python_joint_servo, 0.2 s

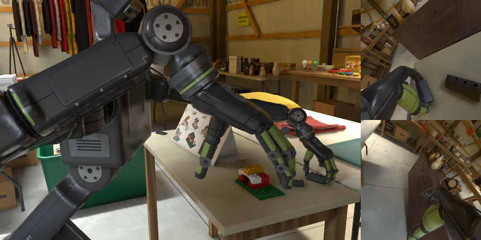R joints 91 93 -61 122 -92 83 -151, 377 -398 310, 0 0 -100, 100 0 0, 96, tips 15 -12 123, 21 106 124, 4 106 125, -13 107 122, -28 104 102. L joints 69 33 -74 38 104 -52 -50, 658 296 19, 0 0 -100, -75 66 0, 61, tips 15 -8 124, 23 -85 126, 6 -84 125, -10 -40 66, -21 -39 60. Torso joints 347. Base. Camera 369 -844 496, -17 96 -23, 99 17 -3
right.servo_j([1.592, 1.624, -1.062, 2.122, -1.605, 1.457, -2.633])
right.gripper.move(0.096)
right.move_thumb(0.015, -0.012, 0.123)
right.move_index(0.021, 0.106, 0.124)
right.move_middle(0.004, 0.106, 0.125)
right.move_ring(-0.013, 0.107, 0.122)
right.move_little(-0.028, 0.104, 0.102)
left.servo_j([1.210, 0.582, -1.286, 0.669, 1.810, -0.904, -0.869])
left.gripper.move(0.061)
left.move_thumb(0.015, -0.008, 0.124)
left.move_index(0.023, -0.085, 0.126)
left.move_middle(0.006, -0.084, 0.125)
left.move_ring(-0.010, -0.040, 0.066)
left.move_little(-0.021, -0.039, 0.060)
torso.move(0.347)
base.move(0.000, 0.000, 0.000)

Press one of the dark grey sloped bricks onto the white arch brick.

left.servo_j([1.211, 0.582, -1.286, 0.669, 1.810, -0.905, -0.870])
left.gripper.move(0.059)
left.move_thumb(0.015, -0.010, 0.124)
left.move_index(0.023, -0.081, 0.126)
left.move_middle(0.006, -0.083, 0.125)
left.move_ring(-0.010, -0.040, 0.065)
